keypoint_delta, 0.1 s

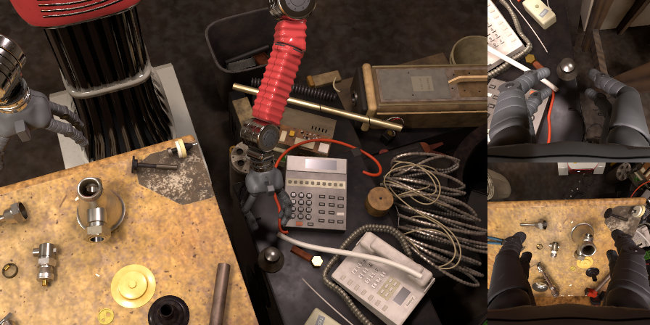R -343 951 510, 0 100 0, 95 0 32, 126, tips 18 -74 147, 18 74 147, -18 74 147, -18 -74 147. L 90 1466 571, 11 77 -63, -98 0 -18, 57, tips 18 37 147, 18 -37 147, -18 -37 147, -18 37 147. Camera 2073, 2 89 45, 100 -2 0

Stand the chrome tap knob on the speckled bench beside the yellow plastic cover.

R499515502500499499501499499r500500500 L501515500496499499505499500t500501500i500500500m500500500r500500500
